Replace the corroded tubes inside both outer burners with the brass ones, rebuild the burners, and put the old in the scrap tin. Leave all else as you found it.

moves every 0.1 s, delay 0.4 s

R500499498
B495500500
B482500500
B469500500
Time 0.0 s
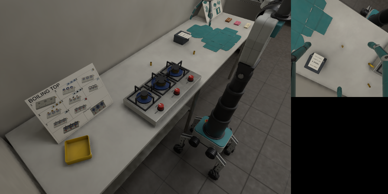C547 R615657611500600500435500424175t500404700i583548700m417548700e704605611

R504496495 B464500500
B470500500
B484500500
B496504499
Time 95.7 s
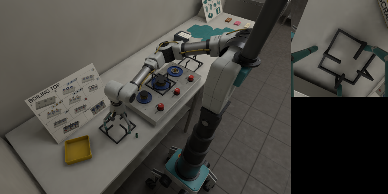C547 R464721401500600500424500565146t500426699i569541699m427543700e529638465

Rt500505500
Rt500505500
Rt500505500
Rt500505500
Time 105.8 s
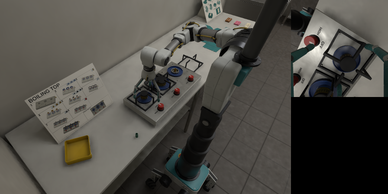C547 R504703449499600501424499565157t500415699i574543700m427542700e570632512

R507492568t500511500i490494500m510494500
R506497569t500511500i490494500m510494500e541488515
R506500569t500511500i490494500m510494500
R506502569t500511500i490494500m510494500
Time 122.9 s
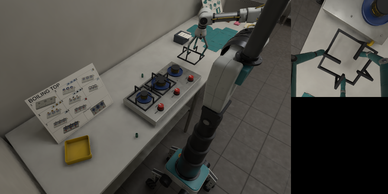C547 R598696556500600500424500565102t500447699i546539702m456539701e673603505

R451488444501500501500e476506517
R452496444e472507519
R455510448e469509518
R461524454
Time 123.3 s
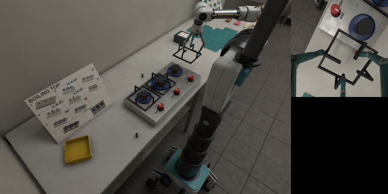C547 R587685543500600500424500565102t500447699i546539702m456539701e670604507

R473537468
R485544481
R495541492
R499532497
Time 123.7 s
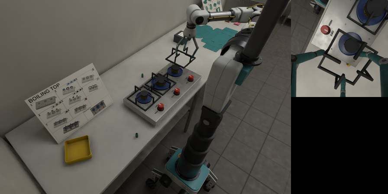C547 R570683525500600501424500565102t500447699i546539702m456539701e661607513

R500519498
hold
hold
hold
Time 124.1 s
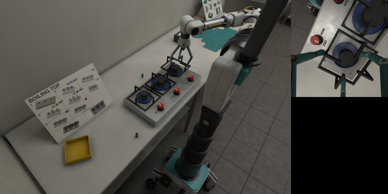C547 R563696517501600501424500565102t500447699i546539702m456539701e654612517

hold
R500498498
hold
R501499497501501500500
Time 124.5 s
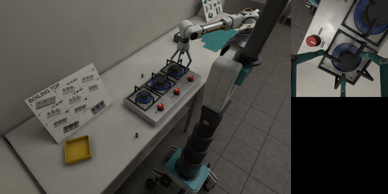C547 R563702517500600500424500565102t500447699i546539702m456539701e653614517

R501500497
R501502497
R500503498
R500503499
R500503499
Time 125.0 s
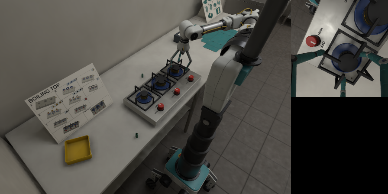C547 R563702517500600501424500565102t500447699i546539702m456539701e653614517

R500503499
R500503498
R500503498
hold
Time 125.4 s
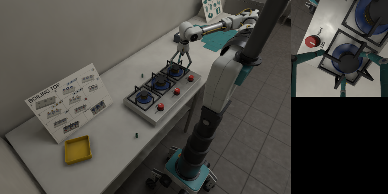C547 R563704517500600501425500566102t500447699i546539702m456539701e653614517

R500501498t500526497i485485500m517484499
Rt500509499i496494500m505493500
Rt500499500i501500500m499500500
R500499499500500500500t500498500i502500500m497500500
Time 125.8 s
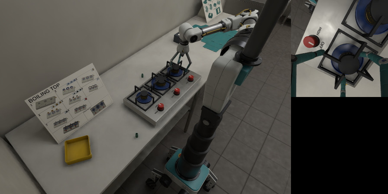C547 R563706517500600501425500566102t500447699i546539702m456539701e653615517

Rt500499500i502500500m497500500
Rt500499500i503501500m497500500
Rt500494500i508501500m492501500
Rt500482500i519504499m482503499
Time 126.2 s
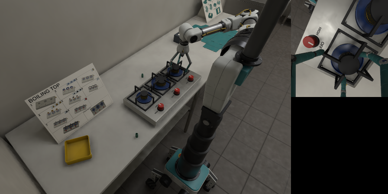C547 R563706517500600501425499566104t500445699i546540702m457541701e653615517

Rt500479500i523503498m474502498
Rt500481500i522505498m477503498
R500498498t500488501i515503499m486502499
Ri507502500m496501500
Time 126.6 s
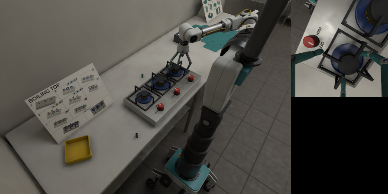C547 R563706517500600501425500566114t500440699i552541702m451542701e653615517

Ri501499500m501499500
Ri498498500m502498500
Ri497497500
Ri497498500
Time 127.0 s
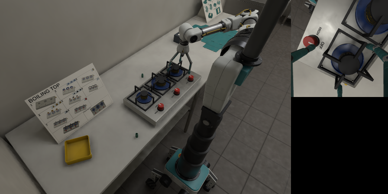C547 R563706517500600501425500566160t500417699i577546700m425545699e653615517

Ri497498500
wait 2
R500486498
R498473499t500502499i499500499m502498500
R486459500t500507499i494497499m507495500
R472453501t500511500i490495500m510494500
R455457502t500513500i489494500m511494500
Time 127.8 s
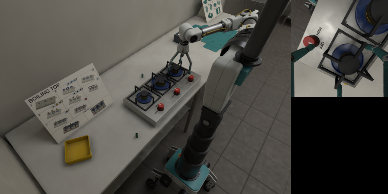C547 R563706517500600501425500566158t500415700i574542700m426543699e653615517

R442465504t500513500i489494500m511494500
R433474504t500512500i490494500m511494500
R429480505t500513500i490494500m511494500e432505515
R428486505t500513500i489493500m511494500e431505511
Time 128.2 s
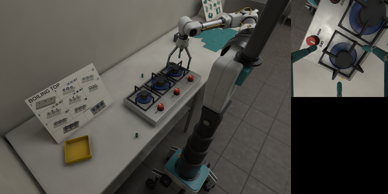C547 R560696517500600501425499566143t500422699i568539699m433538699e651613518

R427491505t500512500i490494500m511494500e431504507
R428499504t500512500i490494500m511494500e430507502
R428507504t500512500i490494500m510494500e433508498
R432519504t500512500i490494500m510494500
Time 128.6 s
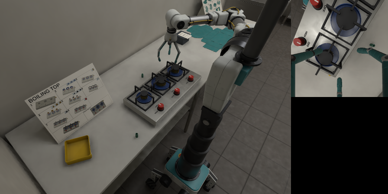C547 R538686520500600500425500566107t500441699i553531699m448530699e632616524

R438531504500499501500t500512500i490494500m510494500
R448544504t500512500i490494500m510494500
R459555503t500512500i490494500m510494500
R472561502t500511500i490494500m510494500
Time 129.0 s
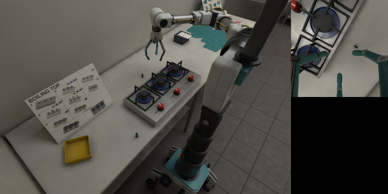C547 R515687522501600500425501566076t500457699i540523699m462522699e609617525

R482563500t500505500i490494500m509495500
R491556500t500504500i496498500m504498500e489524490
R496545499t500501500m500499500e493518493
R499528499t500506499i494497498m506496498
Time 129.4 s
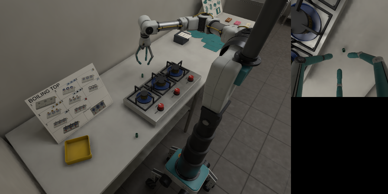C547 R498700524501600499424501565046t500473699i527516699m474515699e591623522

R500515498t500501500i498499500m501499500
Rt500504499i495497499m505497499
Rt500498501i501501501m498502501
hold
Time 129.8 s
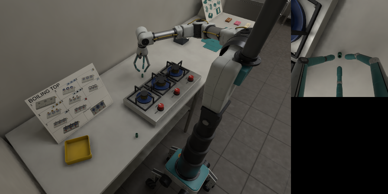C547 R495716524501600499424501565033t500478699i521512699m480512699e586631518

Rt500497501i502501501
R500500499
R500506499
R500513499
R500519498501500500500
